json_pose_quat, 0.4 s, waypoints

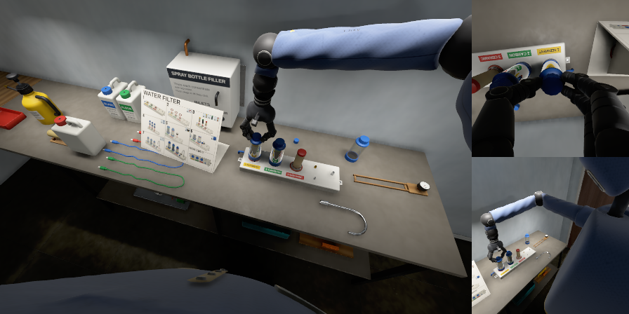R 724 98 186, 0 1 -100, 17 99 1, 33, tips 0 -25 176, 15 30 178, -15 31 178. Base. Camera 130 18 821, 58 17 -80, 28 -96 0
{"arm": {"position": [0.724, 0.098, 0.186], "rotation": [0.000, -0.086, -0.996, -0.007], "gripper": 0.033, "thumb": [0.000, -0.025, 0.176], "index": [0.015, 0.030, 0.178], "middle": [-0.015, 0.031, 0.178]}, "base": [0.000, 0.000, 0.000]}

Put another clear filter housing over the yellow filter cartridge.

{"arm": {"position": [0.722, 0.099, 0.184], "rotation": [0.002, -0.467, -0.884, 0.000], "gripper": 0.019, "thumb": [0.000, -0.007, 0.169], "index": [0.015, 0.016, 0.174], "middle": [-0.015, 0.014, 0.173]}}
